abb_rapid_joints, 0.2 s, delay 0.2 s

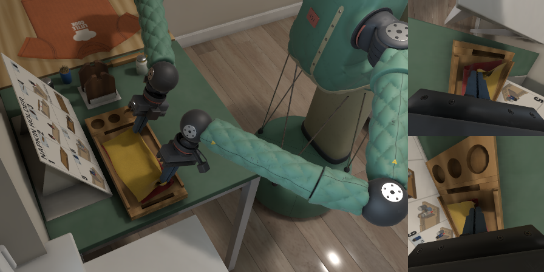R joints 91 24 -95 98 65 -78 -13, 855 41 53, 44 0 -90, -90 -1 -44, 2. L joints 81 50 -82 107 63 -78 -32, 852 246 53, 44 0 -90, 90 1 44, 2. Torso joints 532. Base. Camera 1145 902 1129, -34 -54 -77, -88 46 6
T_ROB_R: MoveAbsJ [91.4,24.0,-95.4,98.0,64.7,-78.3,-12.9], vmax, fine, tool0;
T_ROB_R: g_MoveTo 1.8;
T_ROB_L: MoveAbsJ [81.1,50.4,-82.0,106.7,62.6,-78.2,-31.8], vmax, fine, tool0;
T_ROB_L: g_MoveTo 1.9;
Set_torso [531.7];
Set_base [0.0,0.0,0.0];

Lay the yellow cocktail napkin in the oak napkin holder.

T_ROB_R: MoveAbsJ [91.4,24.2,-95.3,98.1,64.7,-78.3,-13.0], vmax, fine, tool0;
T_ROB_R: g_MoveTo 0.3;
T_ROB_L: g_MoveTo 0.0;
